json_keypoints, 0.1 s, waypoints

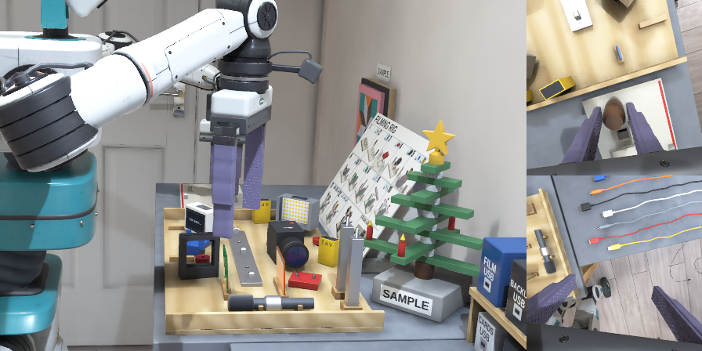R 330 -389 253, 0 0 -100, -42 -91 0, 128. L 433 404 74, 0 0 -100, -98 22 0, 41. Base. Camera 168 -1322 535, 20 95 -24, 98 -19 5
{"right": {"points": [330.0, -389.0, 372.6, 361.1, -322.0, 252.5, 298.7, -456.2, 252.6]}, "left": {"points": [432.8, 404.6, 193.7, 402.8, 410.6, 73.8, 462.3, 397.5, 73.7]}, "base": [0.0, 0.0, 0.000]}

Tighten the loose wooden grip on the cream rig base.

{"right": {"points": [329.9, -389.4, 372.2, 361.7, -322.4, 252.4, 299.5, -456.7, 252.1]}, "left": {"points": [432.8, 404.6, 194.1, 412.6, 407.1, 74.1, 453.0, 400.7, 74.1]}}
